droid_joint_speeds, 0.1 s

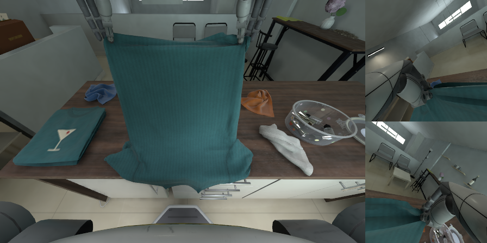R joints 129 63 -88 107 -102 103 -84, 564 -179 1270, 24 -17 -96, 79 -54 29, 0, tips 16 37 134, 25 50 134, 7 53 136, -11 52 132. L joints 121 69 -80 108 -106 104 -90, 574 226 1270, 24 16 -96, -79 -54 -29, 0, tips 17 -38 133, 25 -50 134, 7 -51 135, -11 -51 132. Torso joints 680. Base. Head 0 49. Camera 133 0 1376, 66 0 -75, 0 -100 0

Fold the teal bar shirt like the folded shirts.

[0.00, 0.00, 0.00, 0.00, 0.00, 0.00, 0.00, 1.00, 0.000, 0.000, 0.000, 0.000, 0.000, 0.000, 0.000, 0.000, 0.000, 0.000, 0.000, 0.000, 0.00, 0.00, 0.00, 0.00, 0.00, 0.00, 0.00, 1.00, 0.000, 0.000, 0.000, 0.000, 0.000, 0.000, 0.000, 0.000, 0.000, 0.000, 0.000, 0.000, 0.000, 0.000, 0.000, 0.00, 0.00, 0.00]
